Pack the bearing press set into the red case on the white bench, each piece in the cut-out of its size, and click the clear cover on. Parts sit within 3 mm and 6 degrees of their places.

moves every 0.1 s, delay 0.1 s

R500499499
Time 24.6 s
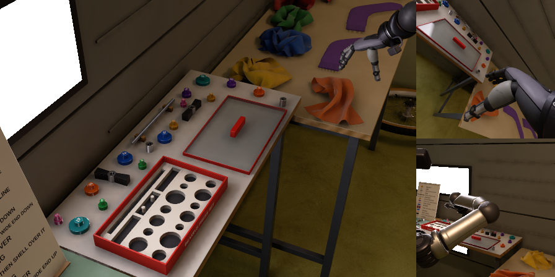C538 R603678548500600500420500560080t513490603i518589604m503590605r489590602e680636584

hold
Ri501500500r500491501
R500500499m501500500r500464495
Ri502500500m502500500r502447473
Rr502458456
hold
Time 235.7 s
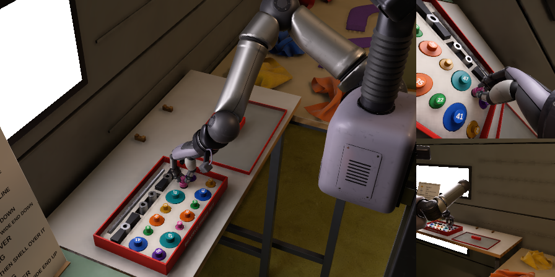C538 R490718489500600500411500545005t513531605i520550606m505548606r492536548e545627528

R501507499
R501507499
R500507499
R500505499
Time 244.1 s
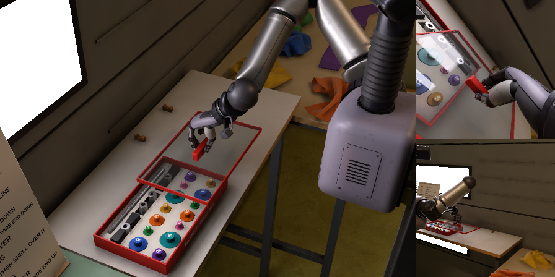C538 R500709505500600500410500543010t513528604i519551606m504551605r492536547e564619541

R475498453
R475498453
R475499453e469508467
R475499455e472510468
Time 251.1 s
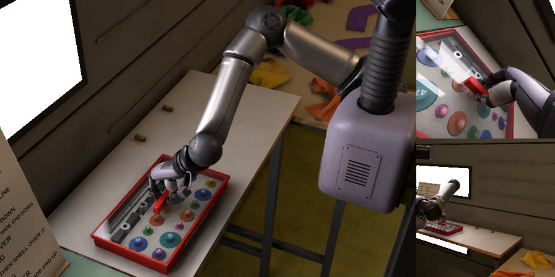C538 R479716469497600501412497547014t512525605i519552606m505553606r492536547e536628509

Rt500493500i499508500m500508500r500499502
Rt501491500i500510500m500508500r500499504
Ri501507500r500498505
Rr500499505
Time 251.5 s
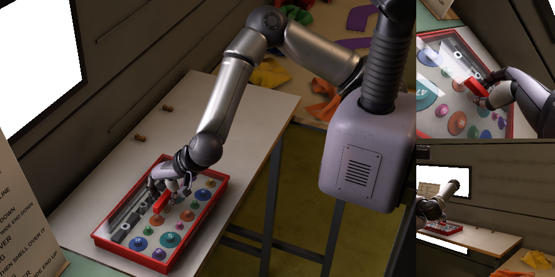C538 R479715469497600501412497547030t512518604i518561606m505561605r492535550e536628509

Rr500499504
Ri501500500m501501500r500500503
hold
R500496500
R500490500
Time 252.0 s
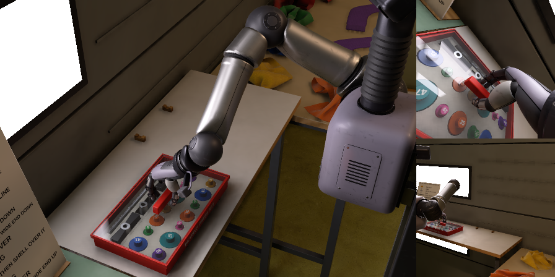C538 R479715469497600501412497547034t513516604i520563606m505563605r492534555e536628509

R500479500
R501468500
R501459499
R501455499
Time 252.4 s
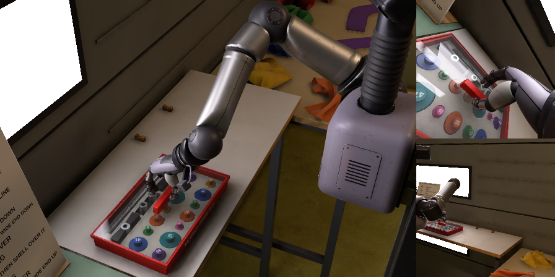C538 R479710469497600501412497547034t513516604i520563606m506563605r492534555e538625510

R501458499
R500466500
R500478500
R500488499
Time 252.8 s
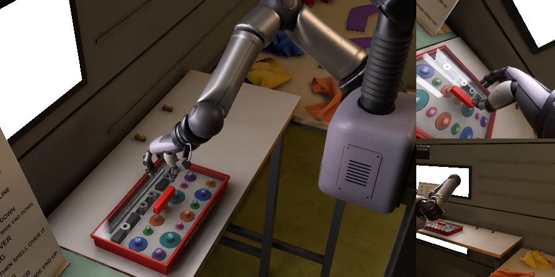C538 R479696469497600501412497547034t513516604i520563606m506563605r492534555e543619512

hold
hold
hold
hold
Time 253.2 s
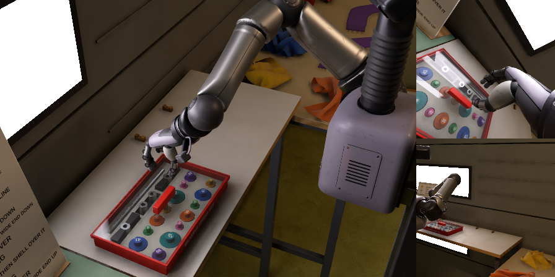C538 R479693469497600501412497547034t513516604i520563606m506563605r492534555e544617512

hold
hold
hold
hold
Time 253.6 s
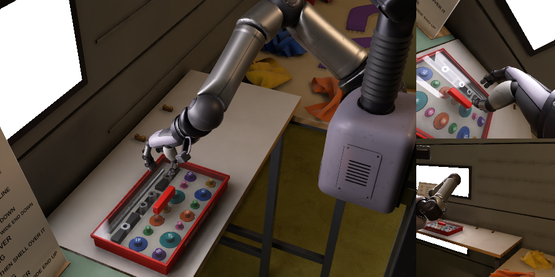C538 R479693469497600501412497547034t513516604i520563606m506563605r492534555e544617512

hold
hold
hold
hold
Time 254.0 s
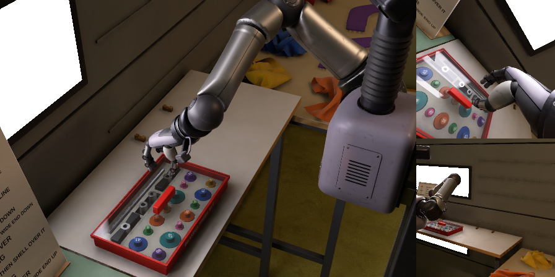C538 R479693469497600501412497547034t513516604i520563606m506563605r492534555e544617512

done
